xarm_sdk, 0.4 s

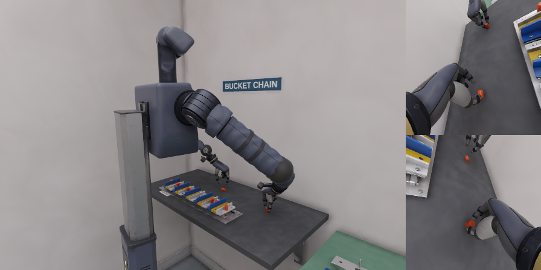R 529 -90 25, 1 3 -100, 33 94 3, 5, tips 16 32 124, 16 59 125, 7 45 63, -10 43 56, -22 42 51. L 482 239 69, 5 2 -100, -60 80 -1, 19, tips 15 -23 124, 15 -71 125, 6 -44 74, -10 -40 66, -22 -39 59. Base. Camera -323 -890 617, 50 85 -18, 86 -51 -2
right.set_servo_cartesian([528.7, -89.7, 24.7, 178.5, -0.2, 160.9])
right.set_gripper_position(47)
right.move_thumb(16.0, 32.0, 124.3)
right.move_index(16.2, 59.3, 125.2)
right.move_middle(6.7, 45.2, 63.0)
right.move_ring(-10.5, 42.9, 55.9)
right.move_little(-22.2, 42.1, 50.7)
left.set_servo_cartesian([482.3, 238.9, 69.0, -179.2, 3.3, -142.8])
left.set_gripper_position(173)
left.move_thumb(15.1, -22.8, 124.3)
left.move_index(15.4, -70.8, 125.1)
left.move_middle(6.1, -43.8, 74.1)
left.move_ring(-10.1, -40.4, 65.8)
left.move_little(-21.6, -38.7, 59.4)
base.move(0.0, 0.0, 0.0)

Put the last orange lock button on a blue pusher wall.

right.set_servo_cartesian([528.5, -89.6, 24.7, 178.5, -0.2, 160.9])
right.set_gripper_position(0)
right.move_thumb(16.7, 46.3, 120.1)
right.move_index(17.8, 43.9, 119.5)
right.move_middle(6.7, 45.3, 63.1)
right.move_ring(-10.7, 43.1, 55.9)
right.move_little(-21.8, 42.1, 50.6)
left.set_servo_cartesian([486.2, 241.2, 70.4, -179.4, 7.1, -123.9])
left.set_gripper_position(170)
left.move_thumb(14.4, -23.5, 124.4)
left.move_index(15.1, -70.3, 124.8)
left.move_middle(5.7, -44.0, 73.8)
left.move_ring(-10.1, -40.4, 66.0)
left.move_little(-21.3, -38.7, 59.4)
base.move(0.1, 0.0, 0.0)
